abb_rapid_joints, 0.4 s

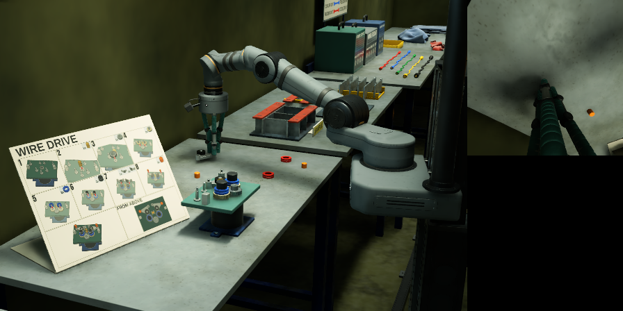R joints 39 -10 62 41 -28 93 49, 621 -347 36, -1 0 -100, -96 26 0, 16. Torso joints 716. Base. Camera 181 1736 699, 17 -94 -31, -98 -18 1
MoveAbsJ [39.4,-10.2,61.8,40.7,-27.9,92.8,48.5], vmax, fine, tool0;
g_MoveTo 16.4;
Set_torso [715.8];
Set_base [0.0,0.0,0.0];

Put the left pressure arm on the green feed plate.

MoveAbsJ [41.0,-17.1,50.7,54.6,-26.7,89.4,41.1], vmax, fine, tool0;
g_MoveTo 8.7;
Set_base [0.0,-0.1,0.0];
